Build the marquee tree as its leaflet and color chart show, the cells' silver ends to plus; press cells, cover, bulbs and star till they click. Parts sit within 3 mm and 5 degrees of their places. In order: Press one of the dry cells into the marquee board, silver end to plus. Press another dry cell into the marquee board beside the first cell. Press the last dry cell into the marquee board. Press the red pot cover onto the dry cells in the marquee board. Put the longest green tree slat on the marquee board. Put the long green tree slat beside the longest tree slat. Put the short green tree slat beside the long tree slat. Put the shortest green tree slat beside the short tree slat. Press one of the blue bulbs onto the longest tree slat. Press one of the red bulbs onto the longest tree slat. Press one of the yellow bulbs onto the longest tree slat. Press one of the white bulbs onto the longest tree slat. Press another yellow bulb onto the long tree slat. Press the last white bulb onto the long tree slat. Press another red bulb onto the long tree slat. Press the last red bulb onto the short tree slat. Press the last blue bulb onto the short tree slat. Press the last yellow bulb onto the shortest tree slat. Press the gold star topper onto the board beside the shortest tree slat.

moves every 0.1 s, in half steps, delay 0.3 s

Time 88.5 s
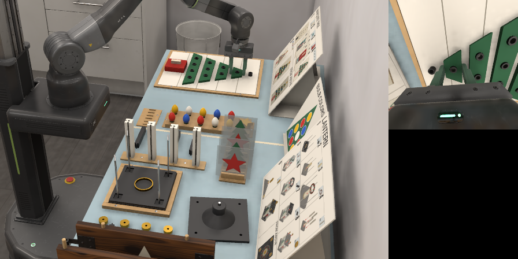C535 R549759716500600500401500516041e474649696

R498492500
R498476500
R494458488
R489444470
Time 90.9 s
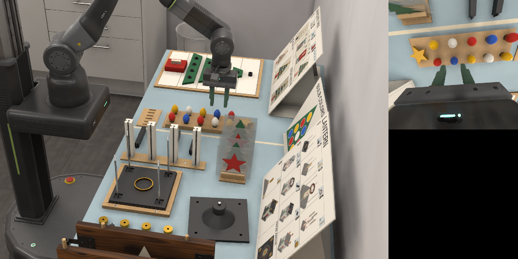C535 R527745633500600500401500517036e461624652

hold
hold
hold
R498498502
hold
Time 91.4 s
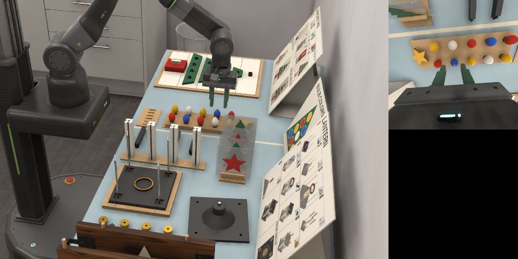C535 R527745633500600500401500517036e461624652

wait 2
R496508500500500502500
R494520502
R494534502
R496540500
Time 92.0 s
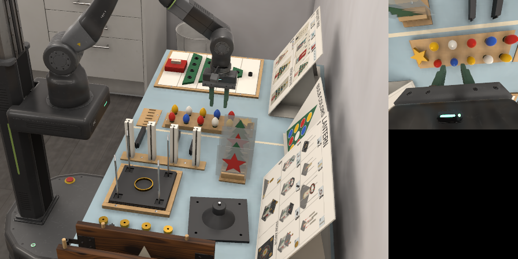C535 R527745633500600500401500517036e461624652

R498532500
R498520500
hold
R498502500
